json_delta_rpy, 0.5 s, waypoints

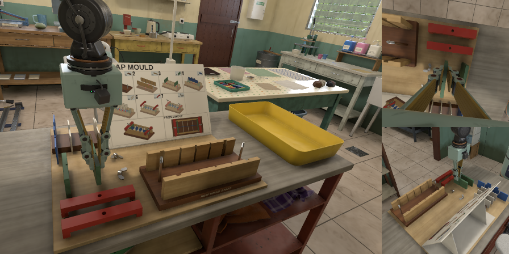R 623 -234 101, 0 0 -100, -100 -1 0, 11. Camera 562 -785 484, 46 77 -45, 88 -46 13

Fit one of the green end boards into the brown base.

{"arm": {"position": {"x": 85.6, "y": -45.6, "z": 82.5}, "rotation": {"roll": 0.1, "pitch": 0.1, "yaw": 0.0}, "grip": 0.00}}
